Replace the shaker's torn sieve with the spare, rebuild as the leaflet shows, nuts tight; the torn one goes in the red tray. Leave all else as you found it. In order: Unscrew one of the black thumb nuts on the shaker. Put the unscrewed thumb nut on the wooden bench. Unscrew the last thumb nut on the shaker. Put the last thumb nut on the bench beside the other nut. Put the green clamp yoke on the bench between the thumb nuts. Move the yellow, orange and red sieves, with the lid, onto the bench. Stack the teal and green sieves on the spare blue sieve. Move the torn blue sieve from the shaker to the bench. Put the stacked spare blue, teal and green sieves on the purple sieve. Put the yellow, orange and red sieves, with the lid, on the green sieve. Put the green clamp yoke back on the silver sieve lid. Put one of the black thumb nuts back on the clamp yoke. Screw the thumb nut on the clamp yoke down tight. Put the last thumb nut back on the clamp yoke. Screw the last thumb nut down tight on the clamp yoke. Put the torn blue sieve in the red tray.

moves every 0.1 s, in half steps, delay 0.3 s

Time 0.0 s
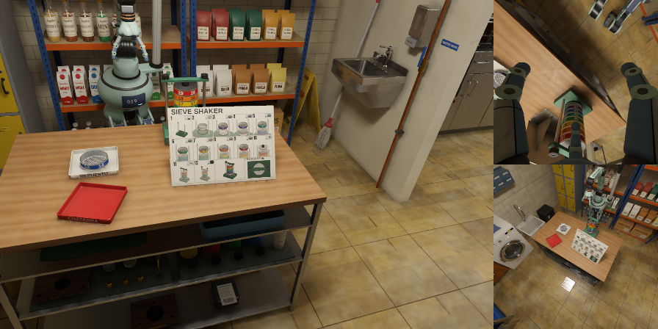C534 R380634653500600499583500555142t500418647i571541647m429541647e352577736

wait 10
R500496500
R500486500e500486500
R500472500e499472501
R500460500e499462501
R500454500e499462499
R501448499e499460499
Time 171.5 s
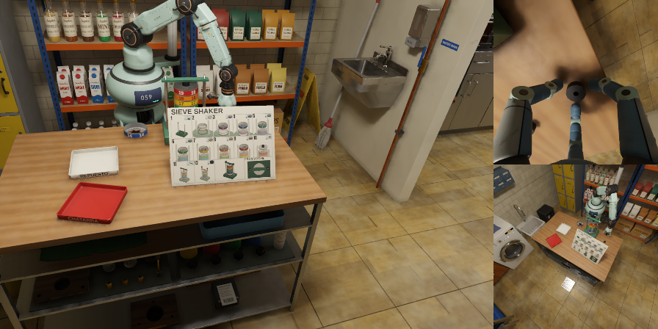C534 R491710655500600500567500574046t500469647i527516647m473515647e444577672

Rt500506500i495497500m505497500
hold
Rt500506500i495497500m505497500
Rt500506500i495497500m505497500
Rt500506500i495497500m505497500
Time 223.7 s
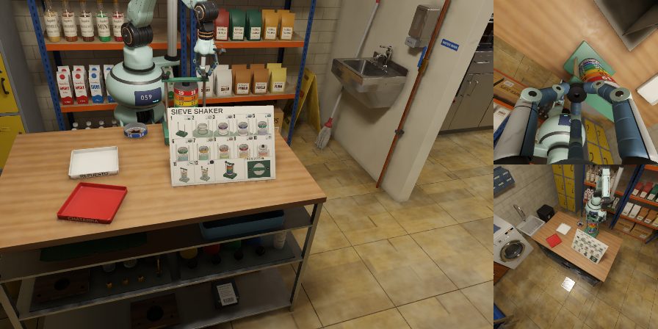C534 R466637622500600500406500466025t500481646i519511646m482511646e406545676

R501500499500568500500
R500502500500522500500
hold
hold
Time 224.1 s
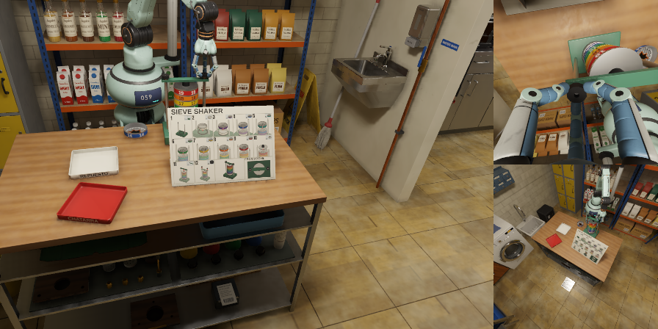C534 R466637622500600500411500546025t500481646i519511646m482511646e406545676

R500500500500498500500t500509496i488494495m511493495
R500500500500496500500t500503499i496498499m504498499
R499502501500492500500t500499500i501500500m499500500
R497502500500480500500t500497500i503501500m497502500
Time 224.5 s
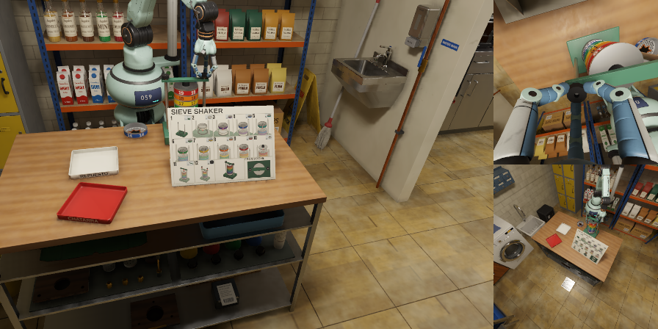C534 R466637622500600500413500549025t500481646i519511646m482511646e406545676

R497502500501442501500t500495500i504502500m496503500
R499500501501404501500t500494500i505503500m495503500
R500498500501388499500t500494499i502501500m497501500
R500500500501386499500t500497500
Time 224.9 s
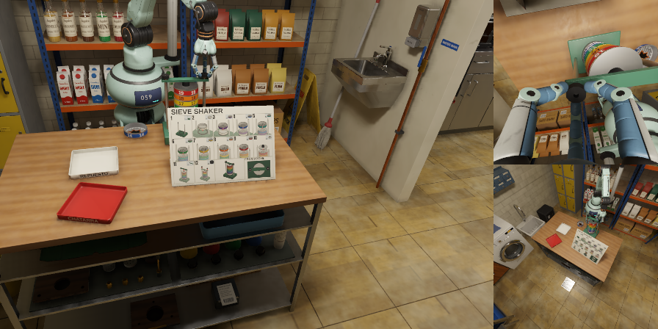C534 R466637622500600500407500536031t500477647i521512646m480512646e405545676

R500500500500384500500
R500500500500382500500t500501500
R500500500501382499500t500501500
R500500500501386499500
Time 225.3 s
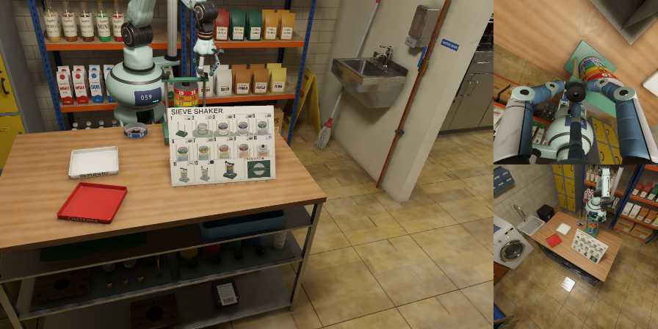C534 R466637622500600500411500455039t500471646i524513646m476513646e406545676

R500500500501384499500
R500500500500384500500
R500500500500384500500
R500498500501384499500
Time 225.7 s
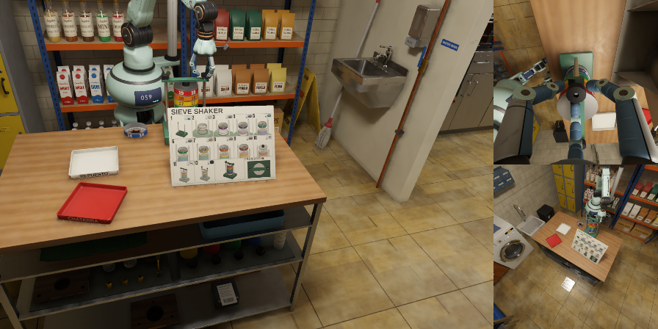C534 R466637622500600500479500402039t500472647i524513646m476513646e405545676

R500498500501384499500
R500500500500384500500
R500500500500384500500
R500500500500384500500
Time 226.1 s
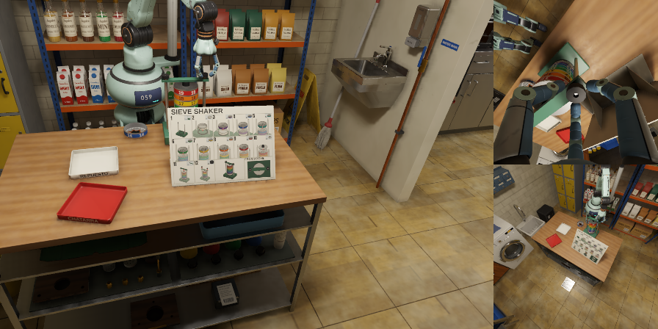C534 R466637622501600500563500422039t500472647i524513646m476513646e405544676

R500500500500384500500
R500500500500386500500
R500500500500386500500
R500500500500384500500
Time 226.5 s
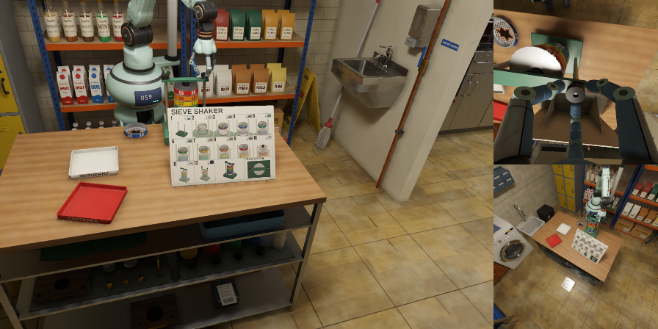C534 R466637622500600500600500500039t500472647i524513646m476513646e405544676

R500500500500382500500
R500500500500386500500
R500500500500384500500
R500500500500386500500
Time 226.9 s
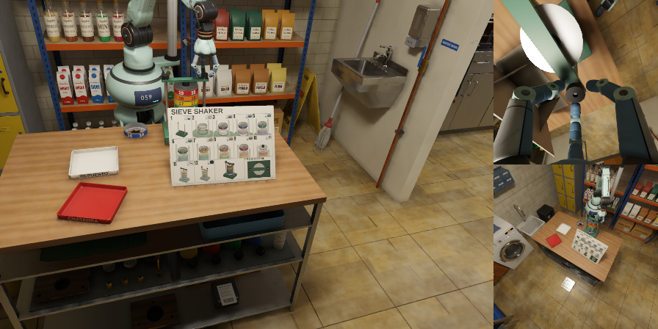C534 R466637622500600500564500577039t500472647i524513646m476513646e405545676

R500500500501384499500
R500498500501392499500
R500498500500434500500
R500500500500478500500
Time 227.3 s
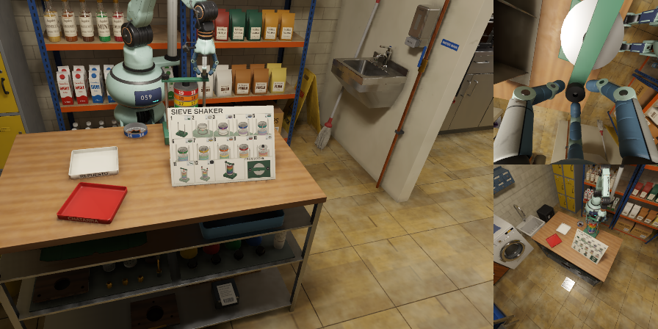C534 R466637622500600500481500598039t500472647i524513646m476513646e405545676

hold
hold
R500500500500502500500t500505500i496498500m504498500
R500500500500506500500
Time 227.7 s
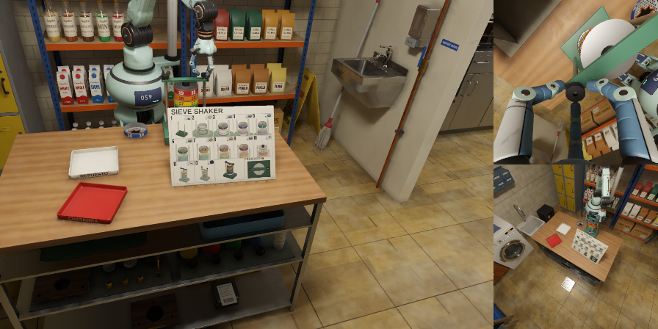C534 R466637622500600500443500582039t500472647i524513646m476513646e405545676

R500500500500510500500t500505500i496498500
R500500500500518500500t500505500i496498500m504498500
R500500500499556501500t500500499i496498500m504498500
R500500500499596501500t500499500i500501500m504498500
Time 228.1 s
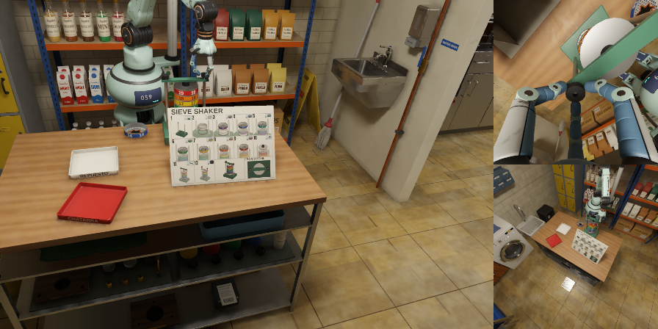C534 R466637622500600500445500584031t500477647i521512646m479512646e405545676

R500500500500612500500t500505498i496498498m503498498
R500500500500616500500t500511496i489495495m509494495
R500502500499614501500t500515494i483491492m514490492
R500500500499618501500t500515494i483491492m514489492
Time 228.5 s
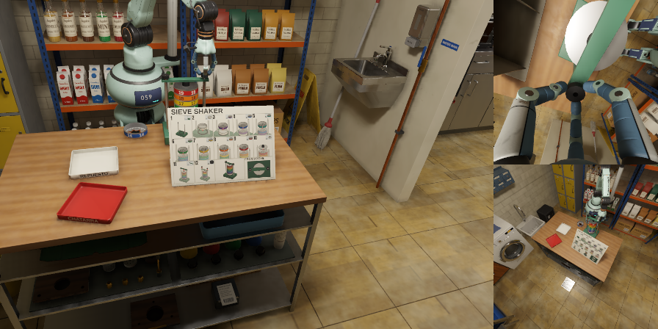C534 R466637622500600500495500600029t500476647i520511647m482512647e405545676

R500500500500614500500i484491492
R500500500500614500500
R500500500500616500500i485490492
R500500500500618500500
